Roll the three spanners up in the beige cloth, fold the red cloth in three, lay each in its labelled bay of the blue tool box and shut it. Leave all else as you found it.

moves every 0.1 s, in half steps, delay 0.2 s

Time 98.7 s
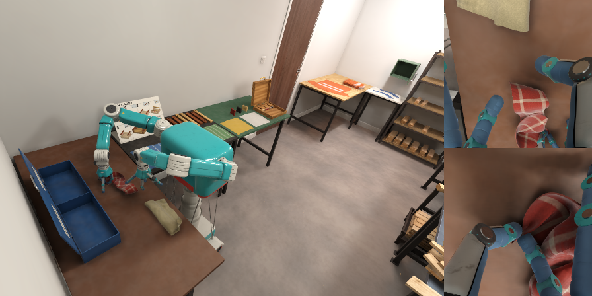C534 R359771521500600500599500515000t500496622i581500620m500508623r425500621e354682584 L424739494500600500509500400047t500530623i594500611m500470623r406500611e476660450

R495448497
R497442497
R495444497e507474505
R497462497
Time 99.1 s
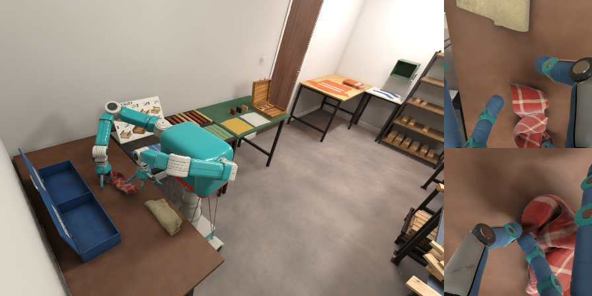C534 R358762520500600500599500515000t500496622i581500620m500508623r425500621e355679586 L424739494500600500509500400047t500530623i594500611m500470623r406500611e476660450

hold
hold
hold
hold
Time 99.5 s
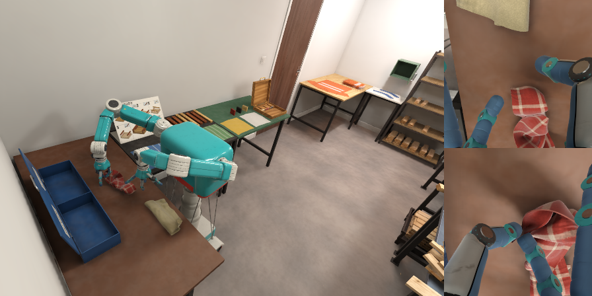C534 R357756520500600500599500515000t500496622i581500620m500508623r425500621e356675587 L424739494500600500509500400047t500530623i594500611m500470623r406500611e476660450

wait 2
R507454494 L493488477519506518500
R513408487 L484478455537510539500
R518390481 L485474442546508547500e587538388
R519394483 L482476447546508547500e588554400
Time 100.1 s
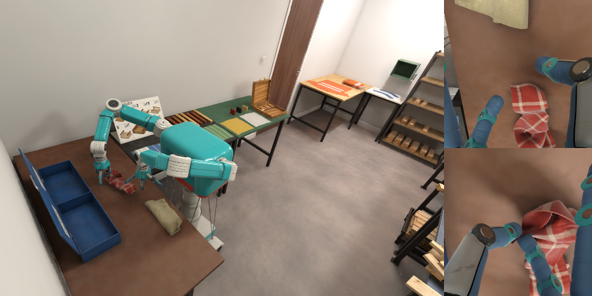C534 R358750519500600500599500515000t500496622i581500620m500508623r425500621e357672587 L422737491490599510505510401047t500530623i594500611m500470623r406500611e483663439

R517394484 L479476451544508548500
R520396479 L480478449542508548500
R525398476 L482478447542508550500
R525398476 L480478447542506550500
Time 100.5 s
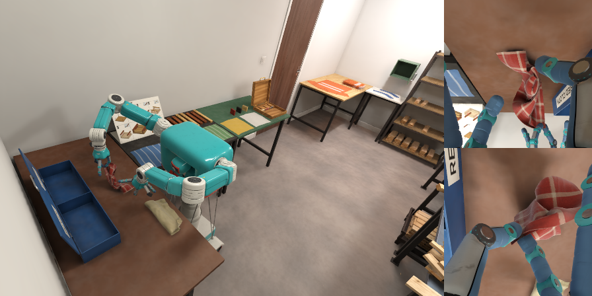C534 R361730515500600500599500515000t500496622i581500620m500508623r425500621e359666587 L418733481462584539492539408047t500530623i594500611m500470623r406500611e498673423

R527398473e518458469 L478478448540504550500
R530400471 L481482451537504547500
R532400468 L489490470523502530500
R530402471 L496496491
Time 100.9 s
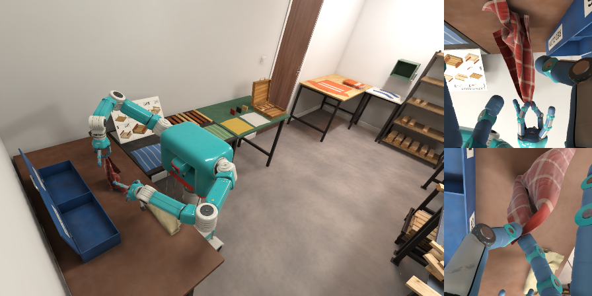C534 R367708510500600500599500515000t500496622i581500620m500508623r425500621e362658582 L413727469439549562470558424047t500530623i594500611m500470623r406500611e514700413

R529402473 L498496502500500502500
R528402471
R528410471
R527418473e536462461
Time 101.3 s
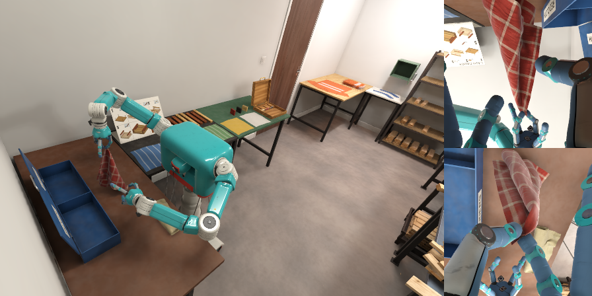C534 R373686503500600500599500515000t500496622i581500620m500508623r425500621e367650573 L411726465434534567461560431047t500530623i594500611m500470623r406500611e517712414

R524426478e544456467
R523438483e544458476
R514464491e526474488
R505486497
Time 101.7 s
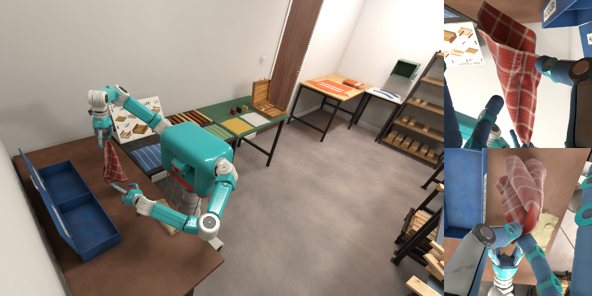C534 R379668497500600501599500515000t500496622i581500620m500508623r425500621e375641564 L411726465434534567461561431047t500530623i594500611m500470623r406500611e517712414

hold
hold
L502496502
hold
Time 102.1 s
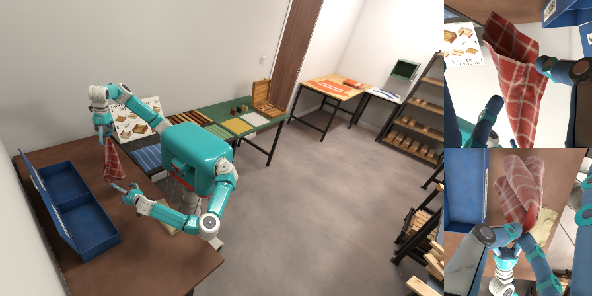C534 R381664495500600501599500515000t500496622i581500620m500508623r425500621e378638562 L411726465434534567461561431047t500530623i594500611m500470623r406500611e517712414

hold
hold
hold
hold
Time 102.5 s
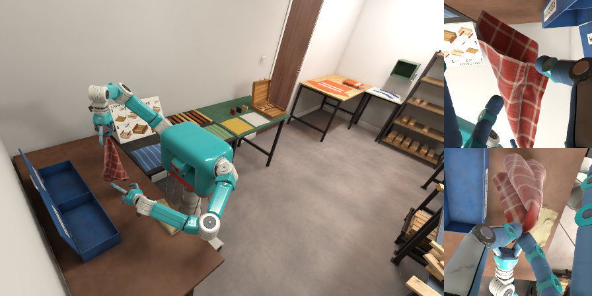C534 R381664495500600501599500515000t500496622i581500620m500508623r425500621e378638562 L411726465434534567461561431047t500530623i594500611m500470623r406500611e517712414

hold
hold
hold
hold
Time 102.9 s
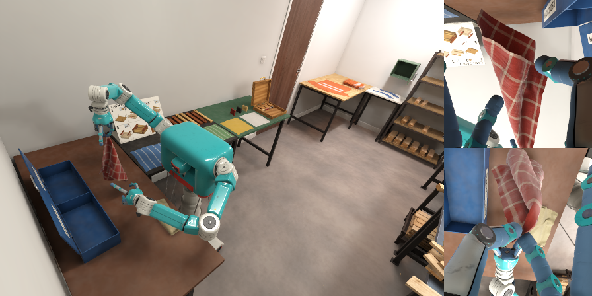C534 R381664495500600501599500515000t500496622i581500620m500508623r425500621e378638562 L411726465434534567461561431047t500530623i594500611m500470623r406500611e517712414

hold
hold
hold
hold
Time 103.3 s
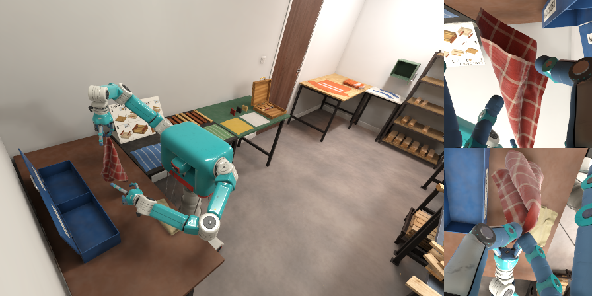C534 R381664495500600501599500515000t500496622i581500620m500508623r425500621e378638562 L411726465434534567461561431047t500530623i594500611m500470623r406500611e517712414

hold
hold
hold
hold
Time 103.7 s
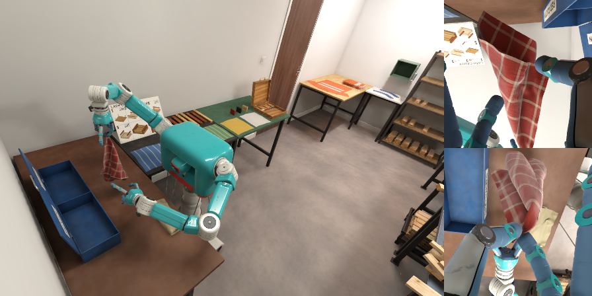C534 R381664495500600501599500515000t500496622i581500620m500508623r425500621e378638562 L411726465434534567461561431047t500530623i594500611m500470623r406500611e517712414

R500496502500478500500 L486498503499508525500t500497500i502500498m500504500r497500498
R500496502500454500500e500502502 L472498504498516548500t500495500m500506500e478588532
R500498502500444500500e503498503 L466498504496518556500t500495500
R502498502500444500500 L466496506497514558500t500495500m500505500
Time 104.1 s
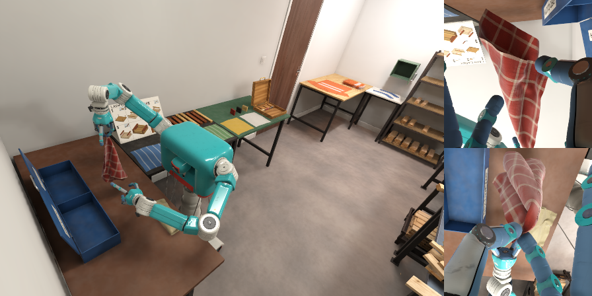C534 R381664496500600501596500527000t500496622i581500620m500508623r425500621e378638562 L409726465433526570451555432044t500529623i594500611m500471623r405500610e515722417

R502496502500446498500 L469498507497510558500t500493498m500511496r501500501
R500498502500446498500e500500502 L466498506497506560500t500498500i503500497m500502500r499500500
R500498502500446500500 L466496504497502560500i502500498e449572583
R503496503500444500500e500498502 L468496505498500556500e447560590
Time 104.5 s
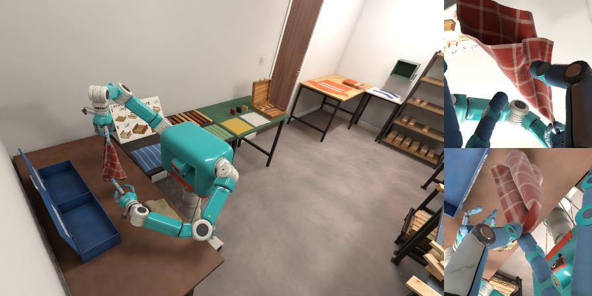C534 R381664495500600501577499564000t500496622i581500620m500508623r425500621e378638562 L401725466435499576426526438028t500521622i593500611m500480622r404500609e506740430

R502496502500444500500 L481498506500498535500i502500498e464534559
R502498502500446500500e503496503 Li502500498m500499500
R502498502500446498500 Li504500496
R502496502500444498500
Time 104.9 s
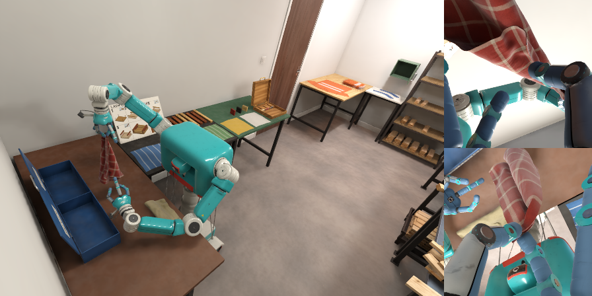C534 R380664496500600500549500587000t500496622i581500620m500508622r425500621e378638562 L396725467439479576422501438031t500522623i592500612m500478623r405500609e498748443

R498498502500444500500e498504498
R500498502500450500500e507494505
R504496501500468500500
hold
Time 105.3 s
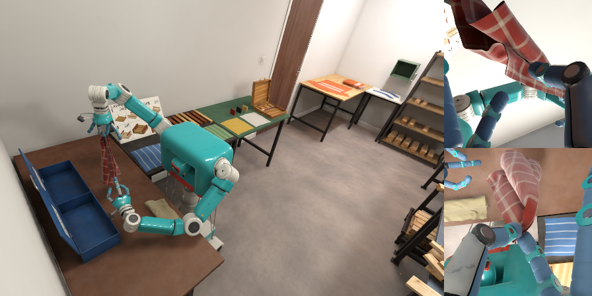C534 R380664495500600500504500600000t500496622i581500620m500508622r425500621e378638562 L396725467439479576422501437032t500522623i592500612m500477623r405500609e498748443

hold
hold
hold
hold
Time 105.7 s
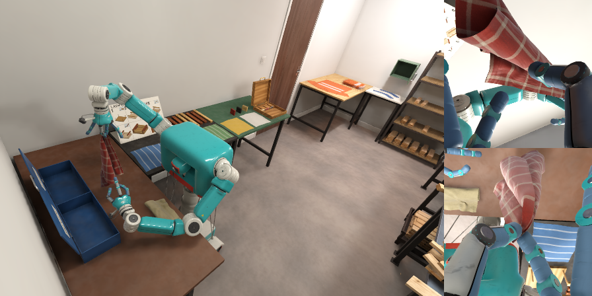C534 R381664495500600501495499600000t500496622i581500620m500508622r425500621e379638562 L396725467439479576422501437032t500522623i592500612m500477623r405500609e498748443

hold
hold
hold
hold
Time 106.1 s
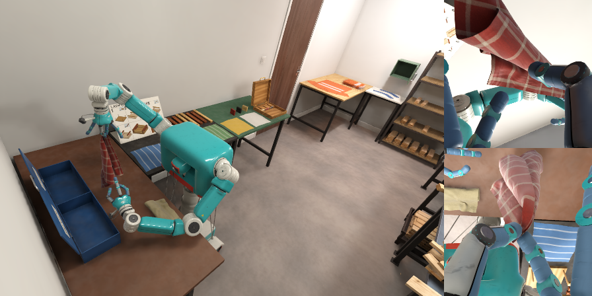C534 R381664495500600501495499600000t500496622i581500620m500508622r425500621e379638562 L396725467439479576422501437032t500522623i592500612m500477623r405500609e498748443

hold
hold
hold
hold
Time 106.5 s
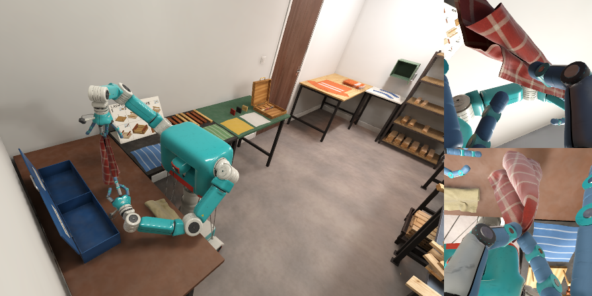C534 R381664495500600501495499600000t500496622i581500620m500508622r425500621e379638562 L396725467439479576422501437032t500522623i592500612m500477623r405500609e498748443

hold
hold
hold
hold
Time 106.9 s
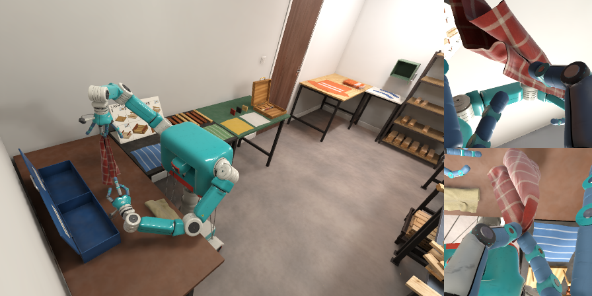C534 R381664495500600501495499600000t500496622i581500620m500508622r425500621e379638562 L396725467439479576422501437032t500522623i592500612m500477623r405500609e498748443

hold
hold
hold
hold
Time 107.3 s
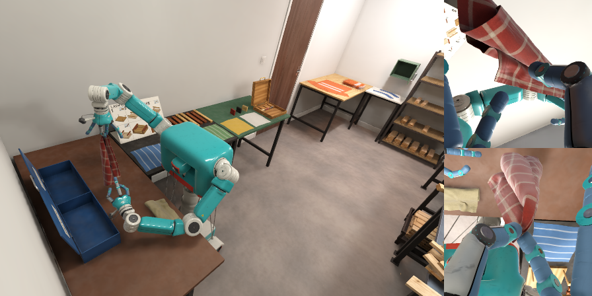C534 R381664495500600501495499600000t500496622i582500620m500508622r425500621e379638562 L396725467439479576422501437032t500522623i592500612m500477623r405500609e498748443

hold
hold
hold
hold
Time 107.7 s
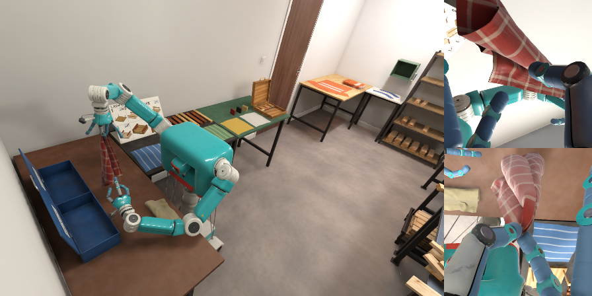C534 R381664495500600501495499600000t500496622i582500620m500508622r425500621e379638562 L396725467439479576422501437032t500522623i592500612m500477623r405500609e498748443

hold
hold
hold
hold
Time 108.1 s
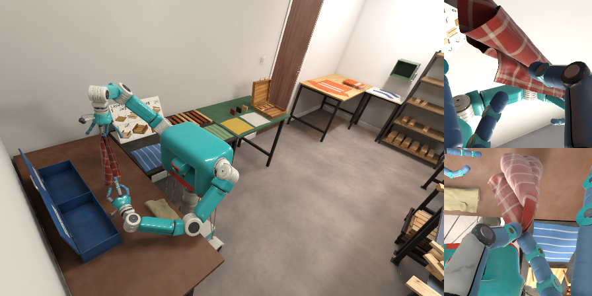C534 R381664495500600501495499600000t500496622i582500620m500508622r425500621e379638562 L396725467439479576422501437032t500522623i592500612m500477623r405500609e498748443

hold
hold
hold
hold
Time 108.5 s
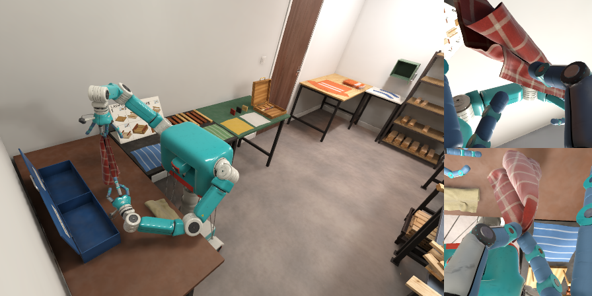C534 R381664495500600501495499600000t500496622i582500619m500508622r425500621e379638562 L396725467439479576422501437032t500522623i592500612m500477623r405500609e498748443

hold
hold
hold
hold
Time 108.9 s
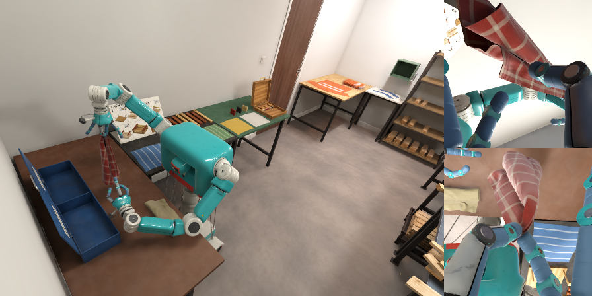C534 R381664495500600501495499600000t500496622i582500619m500508622r425500621e379638562 L396725467439479576422501437032t500522623i592500612m500477623r405500609e498748443

hold
hold
hold
hold
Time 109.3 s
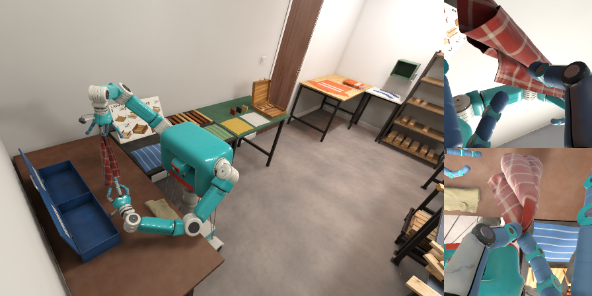C534 R381664495500600501495499600000t500496622i582500619m500508622r425500621e379638562 L396725467439479576422501437032t500522623i592500612m500477623r405500609e498748443

hold
hold
hold
hold
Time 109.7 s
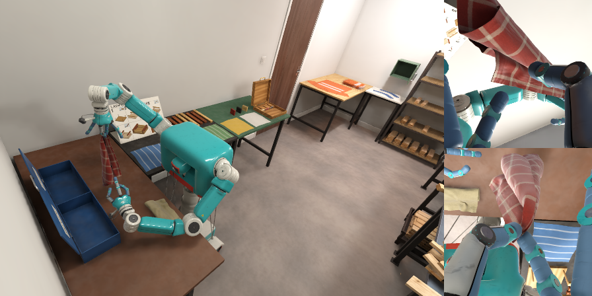C534 R381664495500600501495499600000t500496622i582500619m500508622r425500621e379638562 L396725467439479576422501437032t500522623i592500612m500477623r405500609e498748443

hold
hold
hold
hold
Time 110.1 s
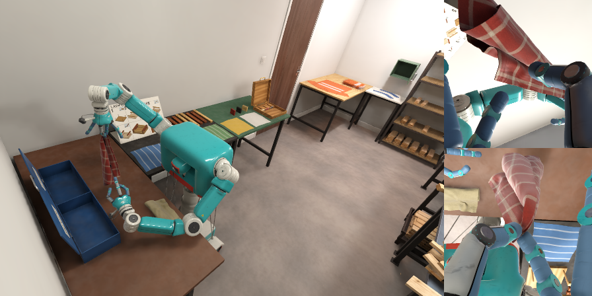C534 R381664495500600501495499600000t500496622i583500619m500508622r425500621e379638562 L396725467439479576422501437032t500522623i592500612m500477623r405500609e498748443

hold
hold
hold
hold
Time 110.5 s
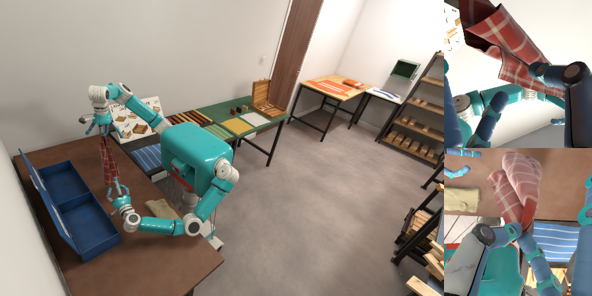C534 R381664495500600501495499600000t500496622i583500619m500508622r425500621e379638562 L396725467439479576422501437032t500522623i592500612m500477623r405500609e498748443

hold
L505492515495486495500
L509486529490472490500
L514482536490466490500
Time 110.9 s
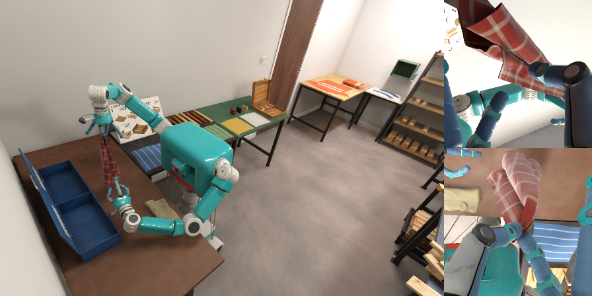C534 R381664495500600501495499600000t500496622i583500619m500508622r425500621e379638562 L396725467438480575423501436032t500522623i592500612m500477623r405500609e498748443

L514482536492466494500
L511486530497472497500
L505490523500476498500
L505490521500478500500e513456458
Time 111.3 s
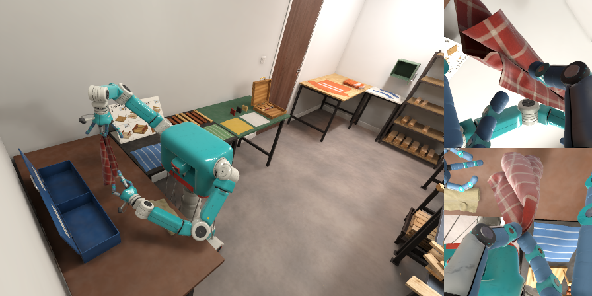C534 R381664495500600501495499600000t500496622i583500619m500508622r425500621e379638562 L398723474420490559441500419032t500522623i592500612m500477623r405500609e509750437

L508488525501484504500e506480482
L506486525501486504500e499526523
L499488521503484503500e494560557
L491490512502486502500
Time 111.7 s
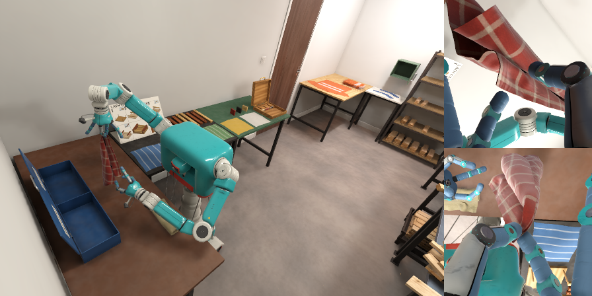C534 R381664495500600501495499600000t500496622i583500619m500508622r425500621e379638562 L399721479412489547453500412032t500522623i592500612m500477623r405500609e512744431

L482492512500492500500
L475492516
L471494517
L474494514
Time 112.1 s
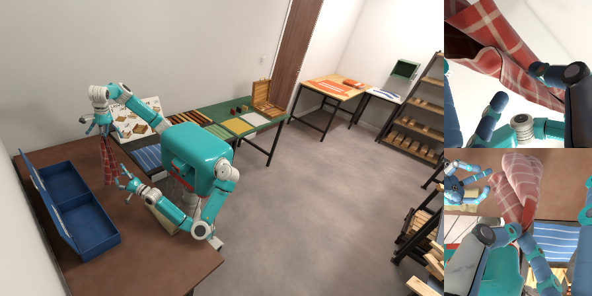C534 R381664495500600501495499600000t500496622i583500619m500508622r425500621e379638562 L396719482409488539460500408032t500522623i592500612m500477623r405500609e509753441

hold
hold
hold
hold
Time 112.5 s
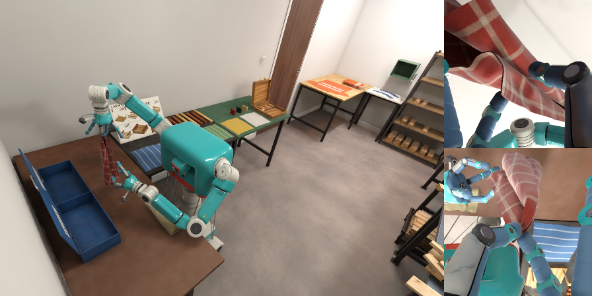C534 R381664495500600501495499600000t500496622i583500619m500508622r425500621e379638562 L391719484409488539460500408032t500522623i592500612m500477623r405500609e504753444

hold
hold
hold
hold
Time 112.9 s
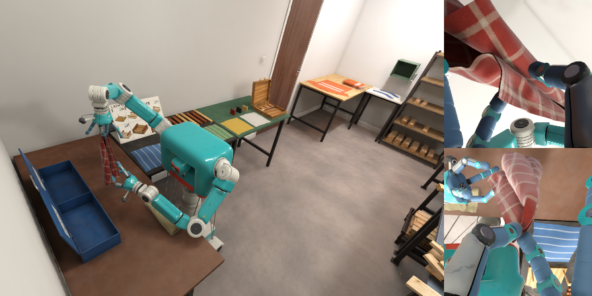C534 R381664495500600501495499600000t500496622i583500619m500508622r425500621e379638562 L392719484409488539460500408032t500522623i592500612m500477623r405500609e504753444

hold
hold
hold
hold
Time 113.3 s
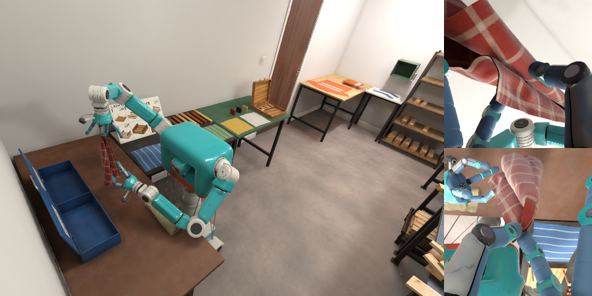C534 R381664495500600501495499600000t500496622i583500619m500508622r425500621e379638562 L392719484409488539460500408032t500522623i592500612m500477623r405500609e504753444

Lt500499500m500501500
Lt500495500m500505500
hold
Lt500495500m500505500
Lt500495500m500506500
Lt500495500m500505500
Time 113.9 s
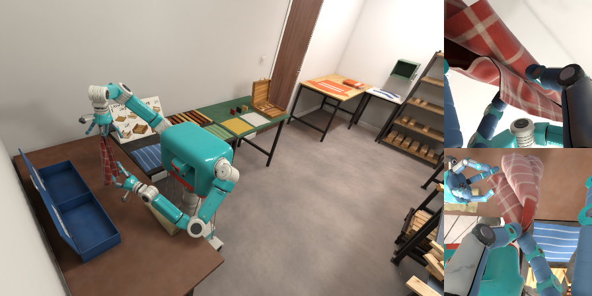C534 R381664495500600501495499600000t500496622i583500619m500508622r425500621e379638562 L392719484409488539460500408024t500518623i592500612m500481623r405500609e504753444

Lt500495500m500506500
Lt500495500m500506500
Lt500495500m500506500
Lt500495500m500506499
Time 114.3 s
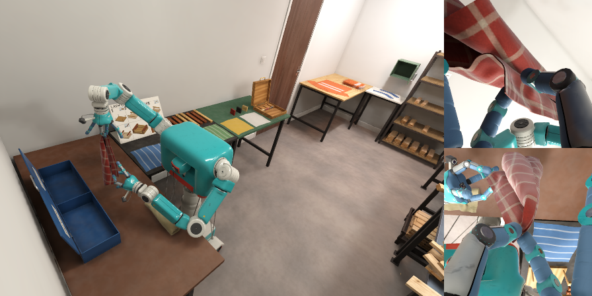C534 R381664495500600501495499600000t500496622i583500619m500508622r425500621e379638562 L392719484409488539460500408012t500512623i592500612m500487624r405500609e504753444

Lt500495500m500506499
Lt500495500m500506500
Lt500495500m500506501
Lt500493499m500508501
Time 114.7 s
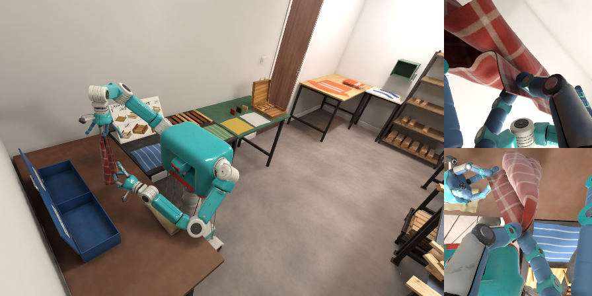C534 R381664495500600501495499600000t500496622i583500619m500508622r425500621e379638562 L392719484409488539460500408001t500507624i592500612m500492624r405500609e504753444

Lm500510499
Lt500485491i503500498m500525487r501500500
Lt500476482i501500500m500541471r503500502
Lt500470474i497500502m500549457r505500504
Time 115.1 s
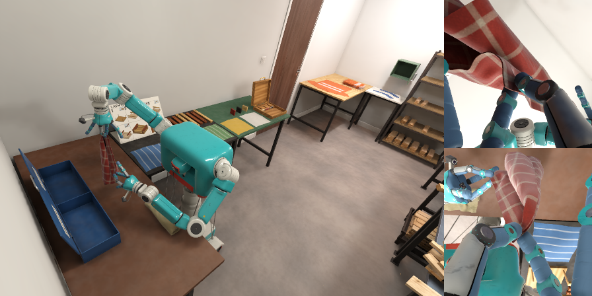C534 R381664495500600501495499600000t500496622i583500619m500508622r425500621e379638562 L392719484409488539460500408000t500505625i592500612m500493628r405500610e504753444

Lt500471476i494500505r505500504
Li494500504r503500503
Lt500472477i497500502r502500502
Li498500501r502500501
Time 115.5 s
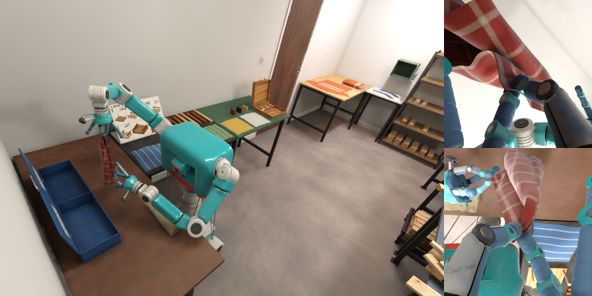C534 R381664495500600501495499600000t500496622i583500619m500508622r425500621e379638562 L392719484409488539460500408000t500503624i587500616m500495627r413500616e504753444

Li496500503
Li495500503
Li497500502
Li499500500r497500498
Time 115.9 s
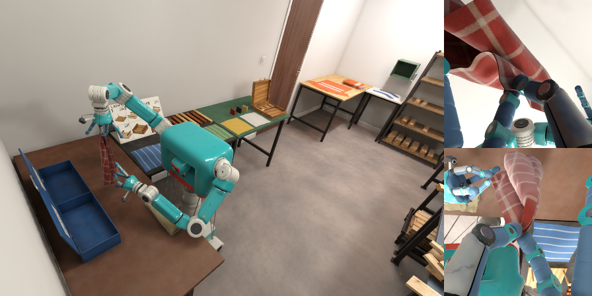C534 R381664495500600501495499600000t500496622i583500619m500508622r425500621e379638562 L392719484409488539460500408000t500503624i583500619m500495627r418500619e504753444

Li499500500
hold
R499500513500506500500 L508484500494502491500i497500502
R495506534500518500500 L523460501481508469500i496500502
R493512549500526500500 L536440504471514455500
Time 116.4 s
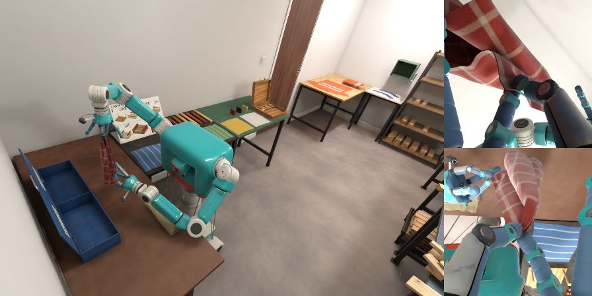C534 R380664496500600501497499600000t500496622i583500619m500508622r425500621e378638563 L392718484409491540460500408000t500503624i581500620m500495628r418500620e504752443

R493514553500528500500 L540434505470518449500i499500500e464374424
R495516552500530500500 L540438503470520447500i499500500e461360437
R495522552500530500500 L538446506470522447500i498500500e460362458
R497528550500528500500 L535454509471520451500i498500501e461374480
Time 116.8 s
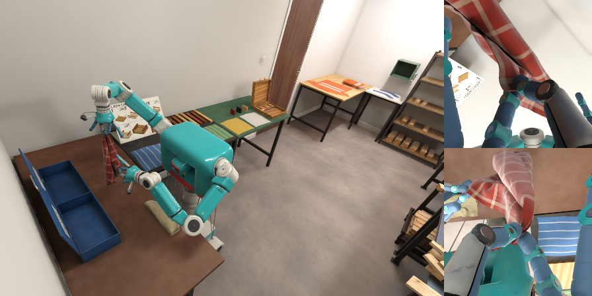C534 R379667505500600501515499599000t500496622i583500619m500508622r425500621e376639572 L399707485416527548450497414000t500502624i577500621m500494628r418500619e499735431

R500534547500526500500 L536462512466514458500e466380493
R504542546500526500500 L534470515461508466500
R506550546500524500500 L533480517461504466500
R508554543500524500500e493518549 L531486520461504466500
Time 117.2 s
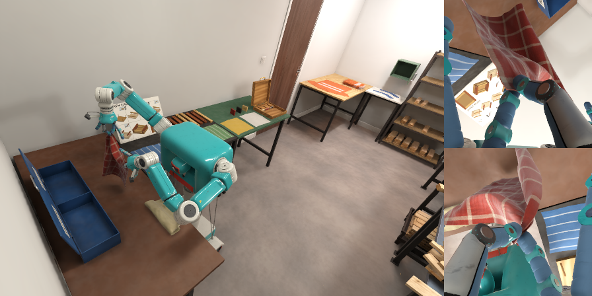C534 R378675516500600500535500593000t500496622i583500619m500508622r425500621e373641583 L408699486438564546439496421000t500502624i576500622m500495627r418500619e490706425

R507556541500524500500e496518546 L529488520460504468500
R509556541500524500500 L529488520461506466500
R509558541500524500500 L527490520463506465500
R508546533500520500500 L522492516469504472500
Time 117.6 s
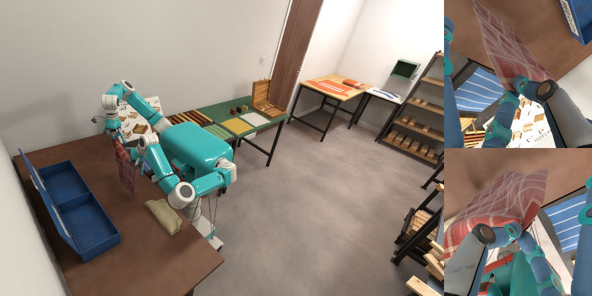C534 R380687525500600500552500585000t500496622i583500619m500508622r425500621e371646595 L415696490458587525434490425000t500502624i575500622m500495627r418500619e483685431

R504520518 L512496508482502486500
Lm500547458
L502498500
hold
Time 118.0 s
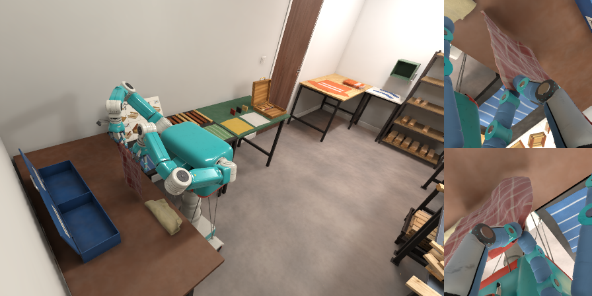C534 R381696531500600500562500579000t500496622i583500619m500508622r425500621e370651601 L419696492474596509431488429000t500502624i575500622m500495627r418500619e478674440

hold
hold
hold
hold
